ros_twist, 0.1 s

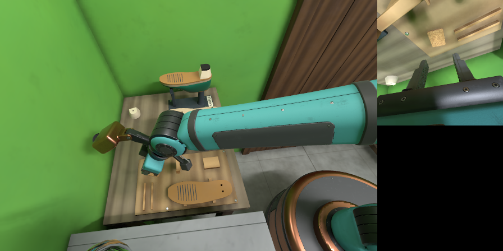R 835 -198 68, 46 -10 -88, 21 98 0, 51. Camera 682 50 593, 3 -60 -80, -100 3 -6

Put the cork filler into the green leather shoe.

twist: {linear: {x: 0.006, y: 0.006, z: -0.069}, angular: {x: 0.00, y: 0.00, z: 0.00}}
gripper: {position: 0.051}
